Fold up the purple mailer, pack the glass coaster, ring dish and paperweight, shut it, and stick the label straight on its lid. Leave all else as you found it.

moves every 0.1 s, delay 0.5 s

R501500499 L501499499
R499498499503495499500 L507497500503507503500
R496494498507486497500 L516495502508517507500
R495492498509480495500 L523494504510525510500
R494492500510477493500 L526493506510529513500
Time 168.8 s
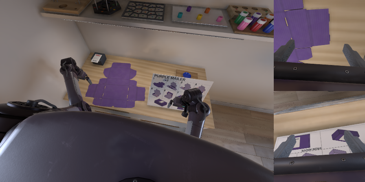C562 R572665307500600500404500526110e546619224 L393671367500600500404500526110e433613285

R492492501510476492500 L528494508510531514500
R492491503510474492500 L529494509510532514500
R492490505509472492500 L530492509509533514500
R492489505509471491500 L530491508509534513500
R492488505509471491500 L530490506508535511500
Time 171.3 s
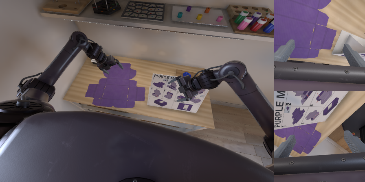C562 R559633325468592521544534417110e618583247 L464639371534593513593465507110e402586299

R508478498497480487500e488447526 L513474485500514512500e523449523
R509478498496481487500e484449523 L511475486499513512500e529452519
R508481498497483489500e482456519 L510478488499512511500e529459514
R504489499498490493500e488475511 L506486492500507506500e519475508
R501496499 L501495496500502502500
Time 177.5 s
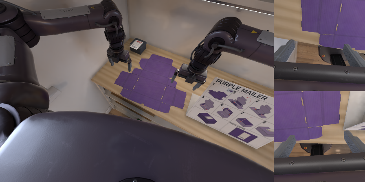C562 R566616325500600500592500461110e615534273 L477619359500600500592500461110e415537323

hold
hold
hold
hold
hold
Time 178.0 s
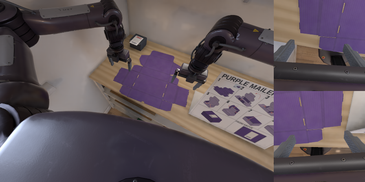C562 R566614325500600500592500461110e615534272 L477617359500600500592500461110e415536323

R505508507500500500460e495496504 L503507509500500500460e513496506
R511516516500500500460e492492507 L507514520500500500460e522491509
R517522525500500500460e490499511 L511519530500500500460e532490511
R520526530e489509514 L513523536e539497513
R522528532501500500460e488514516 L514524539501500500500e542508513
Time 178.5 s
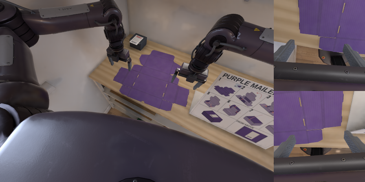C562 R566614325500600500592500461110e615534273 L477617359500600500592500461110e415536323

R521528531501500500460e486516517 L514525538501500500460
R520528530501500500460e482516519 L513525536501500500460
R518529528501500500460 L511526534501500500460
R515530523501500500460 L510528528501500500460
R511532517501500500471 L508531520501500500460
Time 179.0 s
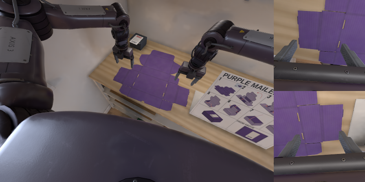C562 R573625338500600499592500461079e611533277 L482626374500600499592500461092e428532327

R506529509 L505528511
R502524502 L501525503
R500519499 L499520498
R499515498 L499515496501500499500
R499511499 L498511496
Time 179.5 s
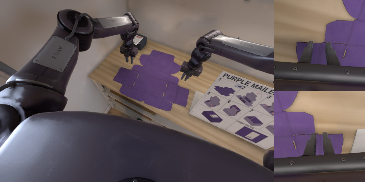C562 R584642353500600499592500461007e602542286 L489642393500600499592500461020e453544330

R500508498 L497508496
L499504495
R499502499 L499502496
hold
hold
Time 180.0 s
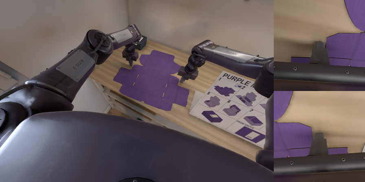C562 R585654355499600500592500461000e597550289 L490654396500600500592500461000e466557328

R497503499 L501502493
R495503499500501500500 L502503491
R493503500 L504503491
R491503501 L505502491499501500500
R491502501 L503501493
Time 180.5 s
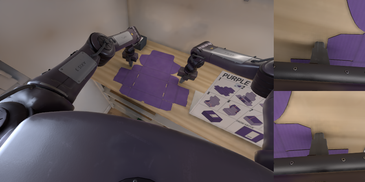C562 R585655355500600500592500461000e597551290 L490655397500600500592500461000e467559328

R492500500 L500500496
R493499500 L499498497
R495497499 L498497497
R493496499 L497496497
R492496499 L495496496
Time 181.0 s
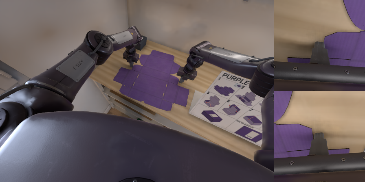C562 R584655356501600500592499460000e596551291 L491655395500600500592500460000e465558328

R488497499 L492497497
R484498500 L488498498
R481499500 L485499499
R479499501500501500500 L483499500500501500500
R477499501 L481498500
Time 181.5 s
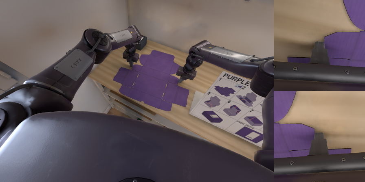C562 R582654355500600500592499460000e596551289 L491654394500600500592500460000e464556328

R477498500 L481498500500501499500
R477498500 L481498500
R478499500 L482498499
R481499500500501501500 L485498499500501500500
R483499500 L487499499
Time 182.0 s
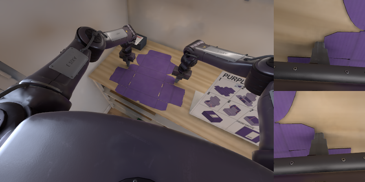C562 R574654356501600500591499459000e593551291 L483654396499600500592501460000e459555329

R487500500 L491500498
R491501499 L494501497
R496502499501500501500 L497502497
R499502498 L498502498
R502503497 L497502499
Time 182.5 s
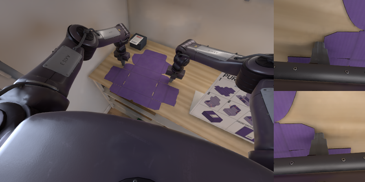C562 R565654357501600499591499458000e588552294 L474654398499600500591501459000e453554330

R503504496 L495503499
R504504496
hold
hold
R503504496499495499500 L495503499500505501500
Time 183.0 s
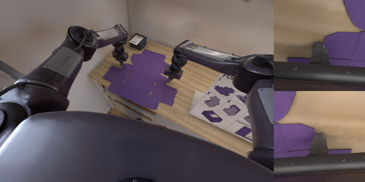C562 R562655357500600500591500458000e587553295 L471655399500600500591500458000e452555331

R502504496499491499500 L496503498500509501500
R501504497499494499500 L499503498501506501500
R499503499 L501503497
R498502499 L502501497
R498500499 L501500496
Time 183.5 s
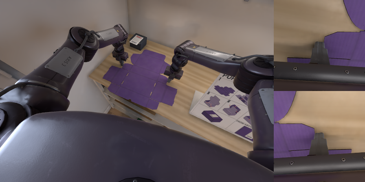C562 R562655358499600501591501459000e588553295 L471655399501600500590499457000e453556331

R498498499504499498500 L500500495502500498500
R498495499508500497500 L502496496506500497500e468495499
R497491499510501496500e512491495 L503491496510500495500e457493498
R495487500511502496500 L504486496511498494500
R492483501509506498500 L507482494508493494500
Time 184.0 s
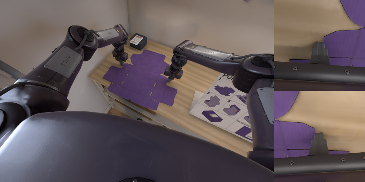C562 R562655357500600500594500466000e587553295 L471655399499600500587501451000e453555331

R489483501506510502500 L511482493503490495500
R487483505505510507500 L515483493499491492500
R485486506505507511500 L517485492495494489500
R481489507504502513500 L521489490493498488500
R478493509503499513500 L523495489492501489500
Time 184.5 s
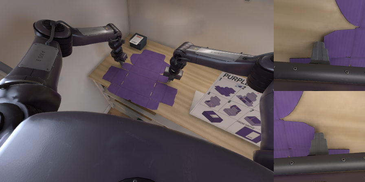C562 R562651357508599515593498463000e593548292 L472651397506599515589502454000e434550329

R475498510501497513500 L526500488491503492500
R478498510498495512500 L522498490490505494500
R477498509497493511500 L523498488490507496500
R476502509497493509500 L523502487491507497500
R477508508497495507500 L523507487493505498500
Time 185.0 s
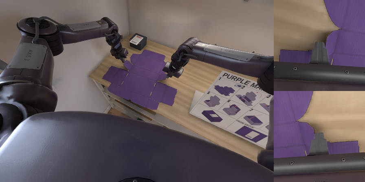C562 R555642361496598522587514452000e598547290 L478642395519598511593486465000e427547329

R481513507496498504500 L520513489495502500500
R486518505495500497500 L515517491500500505500
R490519504495500490500 L509519493504500510500
R494518501495500487500 L505517495506500513500
R497514499495500487500 L502514497506500513500
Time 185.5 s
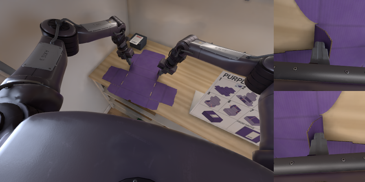C562 R542643366475596516587529460000e593550291 L491643389528596491587471460000e439550330

R500507498497500491500 L501508497504500508500
R501505498 L499505498501500503500
R505495496 L495495500
R512483492 L488483502
R525476484500500499500 L474475507501500501500
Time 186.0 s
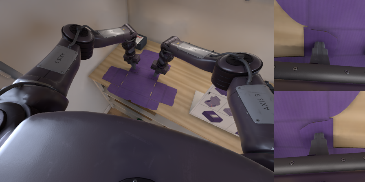C562 R536653368487599505590514459000e573555299 L497653386513599494590486459000e451554330

R533477474 L461476507501500502500
R532485464499500499500e547486484 L454485499501500502500
R524494457498500498500e539490483 L454493488501500502500
R508500452e532494484 L458500473501500502500
R495503449499500498500e524499487 L465503462501500502500
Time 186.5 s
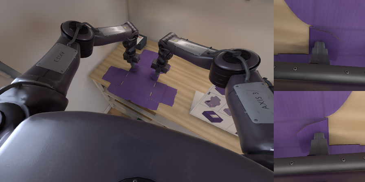C562 R540648366493600504591508458000e569553299 L493648387508600496590491458000e452551330

R489504448499500497500 L470504457500500502500
R487504448498500498500 L471504456500500502500
R488505449498500498500 L471504456501500502500
R488505450 L472504457
R489504454499500499500 L475504461500500501500e471498479
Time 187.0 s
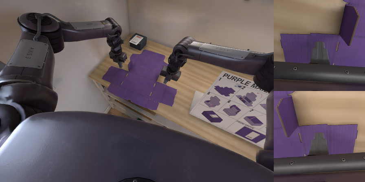C562 R551644345496600502591505458000e595546291 L469644381504600499591496458000e429545328

R491503460 L478503466
R493503470 L483502474
R495503479 L489501482
R498501489 L495500491
L499500497
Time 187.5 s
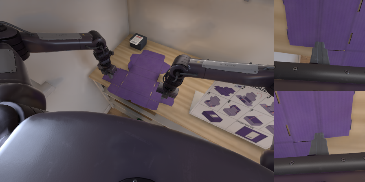C562 R544647318500600501591501458000e603548285 L453647358501600500591500458000e404544317

hold
hold
R501508498500503500500 L499508497500496501500
R500516497500505500500 L498516495500493501500
R500517497500505500500 L499516497500494500500
